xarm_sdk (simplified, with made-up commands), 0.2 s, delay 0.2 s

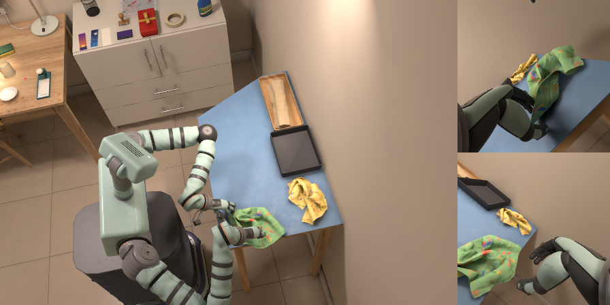R 485 -202 163, -4 17 -98, 100 0 -4, 40, tips 13 13 105, 18 66 105, 3 66 106. L 414 -27 19, 18 0 -98, -98 0 -18, 31, tips 13 -18 104, 18 -62 105, 3 -62 105. Base. Camera 431 -734 1616, 2 53 -85, 98 -19 -9
right.set_servo_cartesian([485.4, -201.8, 163.0, -177.7, -9.9, 89.7])
right.set_gripper_position(427)
right.move_thumb(12.8, 12.7, 104.8)
right.move_index(17.9, 65.9, 105.0)
right.move_middle(3.3, 65.6, 105.8)
left.set_servo_cartesian([414.3, -27.5, 19.3, -169.6, 0.1, -90.0])
left.set_gripper_position(330)
left.move_thumb(12.7, -17.7, 104.0)
left.move_index(17.8, -61.6, 105.2)
left.move_middle(3.2, -61.6, 105.4)
base.move(0.0, 0.0, 0.0)

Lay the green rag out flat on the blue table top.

right.set_servo_cartesian([485.2, -201.9, 162.9, -177.7, -9.9, 89.7])
right.set_gripper_position(423)
right.move_thumb(12.8, 13.0, 104.4)
right.move_middle(3.3, 64.8, 105.6)
left.set_servo_cartesian([414.6, -27.5, 17.0, -170.0, 0.0, -90.0])
left.set_gripper_position(324)
left.move_thumb(12.8, -18.6, 104.5)
left.move_index(17.8, -60.6, 105.2)
left.move_middle(3.2, -60.1, 105.4)
base.move(-0.1, -0.1, 0.0)
